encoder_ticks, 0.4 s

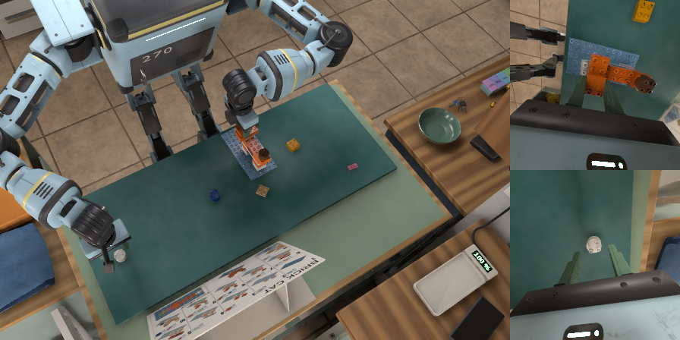R joints 94 60 -80 91 -99 84 -152, 513 -394 871, -1 1 -100, 5 -100 -1, 49. L joints 104 26 -86 119 -96 98 3, 377 80 936, -2 8 -100, 100 2 -2, 31. Torso joints 439. Base. Camera 981 -294 2019, -38 27 -88, 51 86 4
3120,2731,1137,3081,926,3003,314,49,3226,2345,1071,3399,952,3169,2083,31,439,0,0,2048

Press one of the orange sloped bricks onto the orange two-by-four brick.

3121,2728,1137,3077,926,3004,313,49,3222,2346,1050,3393,938,3150,2079,18,438,0,0,2048
